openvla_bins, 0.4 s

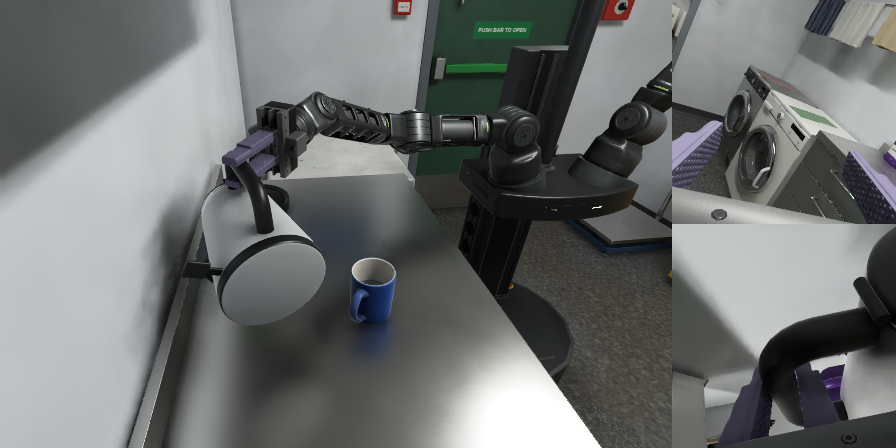R -142 -76 524, -39 52 -76, -3 81 58, 23. L 970 -46 714, -37 55 -75, -90 -42 13, 110. Camera 513, 1 -84 -53

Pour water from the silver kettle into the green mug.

127 127 128 126 128 127 0 128 128 128 128 128 128 255
